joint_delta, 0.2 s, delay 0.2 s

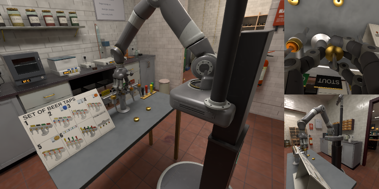R joints -17 30 -3 106 -11 51 -101, 575 135 1012, 1 0 -100, -18 98 0, 33, tips 0 -24 175, 30 6 173, 0 33 179, -30 5 172. Torso joints 846. Base. Camera -190 668 1392, 66 -62 -42, -70 -71 -6

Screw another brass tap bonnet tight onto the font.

R405506389501579508915485t500528486i500500500m500474493r500500500 B500500500
